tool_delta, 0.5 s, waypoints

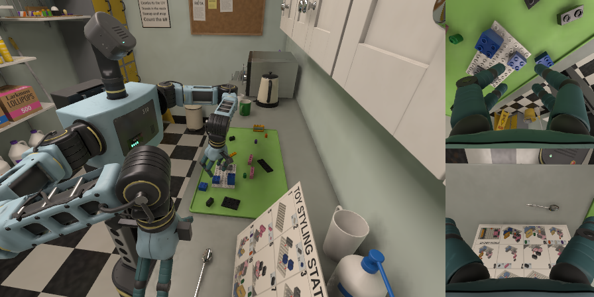R -105 414 223, 0 100 0, 12 0 99, 112, tips 19 -95 113, 19 94 113, -19 94 113, -19 -94 113. L -32 545 677, -8 99 15, -81 2 -58, 43, tips 18 30 131, 19 -30 131, -19 -29 131, -19 29 131. Base. Camera 636, 0 55 83, 100 0 0

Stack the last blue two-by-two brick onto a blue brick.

R500500500500500500500i500500500m500500500r500500500 L483564521485499423501i500500500m500500500r500500500 B500500500
